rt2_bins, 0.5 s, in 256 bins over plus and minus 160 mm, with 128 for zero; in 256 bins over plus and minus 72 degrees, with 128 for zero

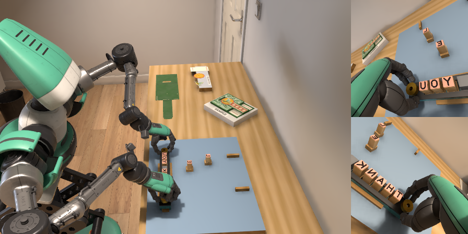R 477 -187 61, 4 1 -100, 99 11 4, 29, tips 14 25 124, 24 69 126, 6 68 125, -10 41 56, -22 42 51. L 479 63 61, 6 1 -100, -93 -36 -6, 30, tips 15 -24 124, 24 -68 126, 6 -69 126, -10 -42 57, -22 -41 52. Base. Camera 510 -934 899, 2 83 -56, 100 -4 -3

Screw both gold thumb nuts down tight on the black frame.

0 129 128 128 129 127 161 170 128 128 128 127 128 128 128 128 128 128 127 134 128 127 132 127 128 128 128 128 161 169 128 128 129 128 129 128 128 128 128 128 128 132 129 130 132 128 128 128
